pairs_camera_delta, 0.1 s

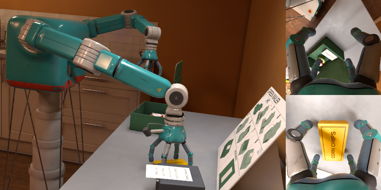R 84 211 1010, -8 98 20, 39 -15 91, 109, tips 0 -61 123, 61 0 123, 0 61 123, -61 0 123. L 27 -101 1657, -10 99 10, 21 -7 97, 95, tips 0 54 123, 55 0 123, 0 -54 123, -54 0 123. Base. Camera 433, 9 -97 -21

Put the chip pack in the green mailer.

R: position x=+0 y=+5 z=+0 grip=-8 thumb thumb_x=+0 thumb_y=+5 thumb_z=+0 index index_x=-5 index_y=+0 index_z=+0 middle middle_x=+0 middle_y=-4 middle_z=+0 ring ring_x=+4 ring_y=+0 ring_z=+0 | L: position x=+0 y=+0 z=+0 grip=+1 thumb thumb_x=+0 thumb_y=+0 thumb_z=+0 index index_x=+0 index_y=+0 index_z=+0 middle middle_x=+0 middle_y=+0 middle_z=+1 ring ring_x=+0 ring_y=+0 ring_z=+0 | base forward=+0 left=+0 turn_left=+0.0
